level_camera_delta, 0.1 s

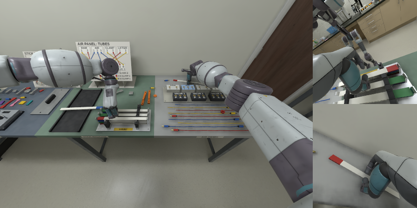R 308 617 846, 0 100 0, 22 0 98, 5, tips 24 39 133, 27 75 134, 9 54 86. L -244 491 374, -1 100 0, -20 0 98, 11, tips 25 -36 133, 26 -80 135, 9 -55 92. Base. Head 0 48. Camera 1435, 0 74 67, 100 0 0

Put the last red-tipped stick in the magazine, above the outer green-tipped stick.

R500503499500500500495t500503499i500497499m500500500 L473487512500470499499t500500500i500500500m500500500 B500500500 E500500
